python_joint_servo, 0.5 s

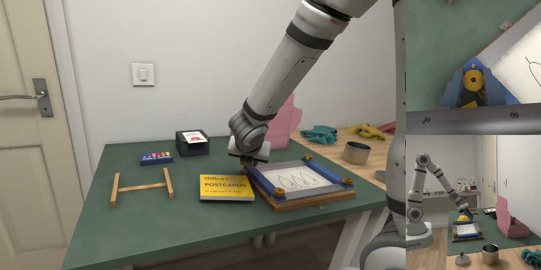R joints -7 10 140 -89 33 -47, 488 -70 70, 47 -49 -73, -72 -69 0, 25. Torso joints 377. Camera 28 327 376, 84 -41 -35, -43 -90 4
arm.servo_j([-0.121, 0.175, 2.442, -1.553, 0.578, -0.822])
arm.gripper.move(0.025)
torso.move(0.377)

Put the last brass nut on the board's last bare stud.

arm.servo_j([-0.052, 0.220, 2.396, -1.614, 0.543, -0.821])
arm.gripper.move(0.000)
